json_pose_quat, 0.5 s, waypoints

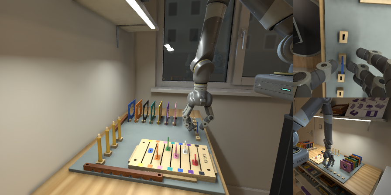R 378 -120 64, 0 0 -100, 97 -24 0, 16, tips 0 -21 176, 30 37 178, 0 18 178, -30 37 178. Base. Camera 652 612 361, -3 -98 -21, -100 3 1
{"arm": {"position": [0.378, -0.120, 0.064], "rotation": [0.001, -0.787, -0.616, 0.000], "gripper": 0.016, "thumb": [0.000, -0.021, 0.176], "index": [0.030, 0.037, 0.178], "middle": [0.000, 0.018, 0.178], "ring": [-0.030, 0.037, 0.178]}, "base": [0.000, 0.000, 0.000]}

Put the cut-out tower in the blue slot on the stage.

{"arm": {"position": [0.378, -0.120, 0.065], "rotation": [0.000, -0.787, -0.617, 0.000], "gripper": 0.000, "thumb": [0.000, -0.010, 0.175], "middle": [0.000, 0.000, 0.170]}}
